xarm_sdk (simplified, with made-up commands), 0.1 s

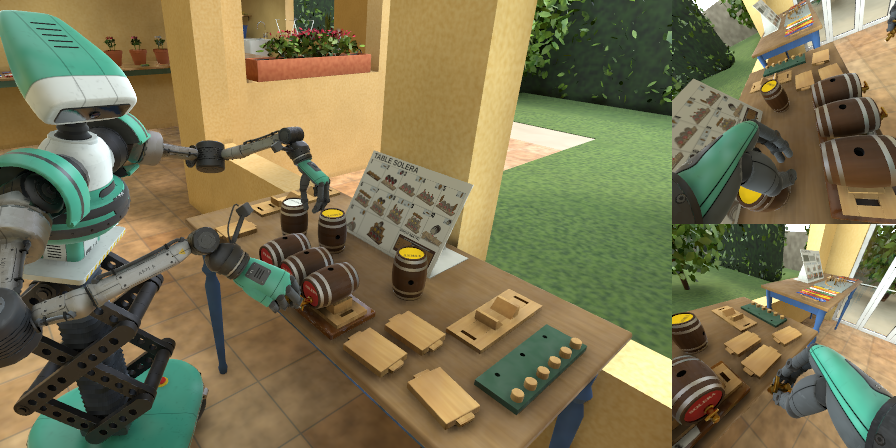R 572 -295 169, 32 41 -86, 83 -56 5, 4, tips 15 35 124, 24 54 126, 6 55 126, -10 43 56, -22 42 51. L 622 140 183, -13 -15 -98, -85 52 3, 16, tips 16 -31 125, 23 -62 125, 6 -62 125, -10 -40 66, -21 -39 60. Base. Camera 611 -1045 712, 7 89 -44, 100 -6 2
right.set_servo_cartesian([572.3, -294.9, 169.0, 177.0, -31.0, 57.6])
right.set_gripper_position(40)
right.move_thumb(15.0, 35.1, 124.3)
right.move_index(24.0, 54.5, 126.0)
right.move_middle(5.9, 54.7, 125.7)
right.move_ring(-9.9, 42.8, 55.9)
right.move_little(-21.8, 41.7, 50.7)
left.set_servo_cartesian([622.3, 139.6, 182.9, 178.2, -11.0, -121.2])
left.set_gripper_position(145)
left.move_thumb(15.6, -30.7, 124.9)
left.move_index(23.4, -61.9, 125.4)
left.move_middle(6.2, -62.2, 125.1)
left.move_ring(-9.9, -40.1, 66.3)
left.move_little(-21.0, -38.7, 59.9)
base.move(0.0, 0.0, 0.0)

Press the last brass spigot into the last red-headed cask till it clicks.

right.set_servo_cartesian([549.8, -248.1, 162.7, 179.0, -39.7, 52.5])
right.set_gripper_position(0)
right.move_thumb(17.1, 45.7, 121.1)
right.move_index(22.5, 48.2, 123.1)
right.move_middle(5.8, 51.2, 124.2)
right.move_ring(-10.1, 43.1, 55.9)
right.move_little(-21.2, 41.2, 51.0)
left.set_servo_cartesian([622.2, 114.1, 156.4, 175.7, -14.0, -125.3])
left.move_thumb(15.5, -30.7, 124.9)
left.move_middle(6.0, -62.1, 125.1)
left.move_ring(-9.9, -40.2, 66.3)
left.move_little(-20.7, -38.6, 60.0)
